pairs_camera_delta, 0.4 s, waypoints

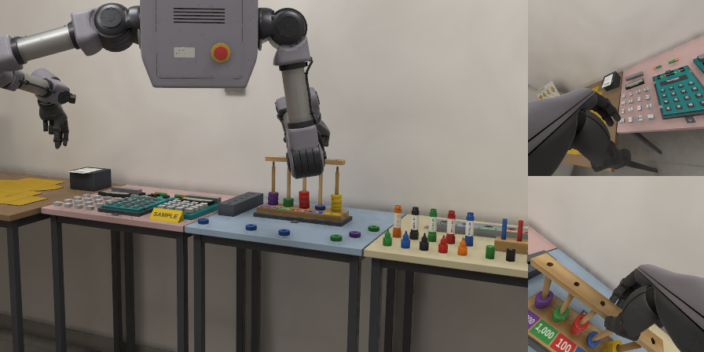R 153 -61 2283, -1 98 22, 37 -20 91, 20, tips 15 28 124, 22 63 125, 5 63 125, -12 42 56, -28 39 51. L -652 -105 2247, -1 99 17, 6 17 -98, 48, tips 15 -15 124, 23 -78 125, 5 -78 125, -11 -40 66, -27 -38 59. Base. Camera 526, 1 -99 -17

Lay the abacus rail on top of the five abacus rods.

R: position x=+2 y=+12 z=+2 rotation rx=+0.4 ry=-0.2 rz=+1.0 grip=-15 thumb thumb_x=+3 thumb_y=+25 thumb_z=-8 index index_x=-1 index_y=-13 index_z=-4 middle middle_x=+0 middle_y=-12 middle_z=-5 ring ring_x=+0 ring_y=+0 ring_z=+1 little little_x=+0 little_y=+0 little_z=+1 | L: position x=+1 y=+0 z=+0 grip=-1 thumb thumb_x=+0 thumb_y=+0 thumb_z=+0 middle middle_x=+0 middle_y=+0 middle_z=+0 ring ring_x=+0 ring_y=+0 ring_z=+0 little little_x=+0 little_y=+0 little_z=+0
